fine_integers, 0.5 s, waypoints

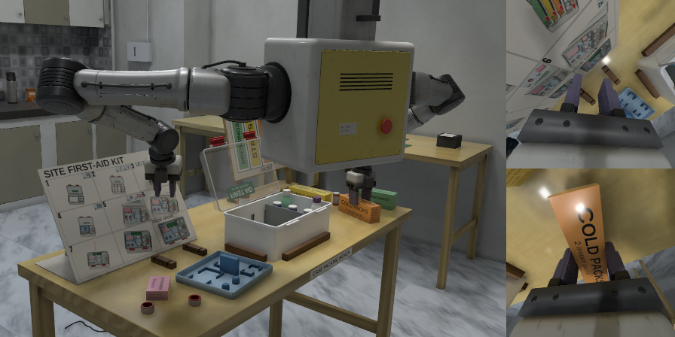R 380 -493 61, 0 0 -100, -5 -100 0, 45. L 423 232 179, 28 -19 -94, -57 -82 0, 30. Base. Camera -896 827 588, 81 -54 -23, -55 -83 3
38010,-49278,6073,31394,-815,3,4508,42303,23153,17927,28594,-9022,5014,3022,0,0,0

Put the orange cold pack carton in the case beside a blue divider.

37909,-48131,7930,31396,-815,0,3507,42303,23135,17930,28594,-9023,5015,3022,8,-1,-2
